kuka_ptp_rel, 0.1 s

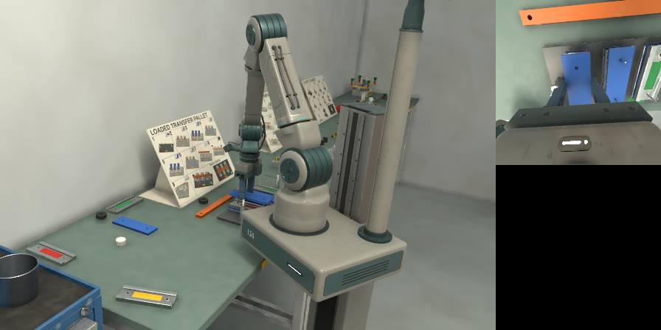R joints 82 27 -18 136 24 20 -61, 14 -341 87, 0 0 -100, -86 -51 0, 47. Torso joints 604. Base. Camera 806 856 691, -52 -79 -33, -85 53 7

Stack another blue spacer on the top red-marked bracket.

PTP_REL {A1 0.45, A2 0.46, A3 0.47, A4 -0.07, A5 0.30, A6 -0.43, A7 -0.31}
GRIP(37.1)
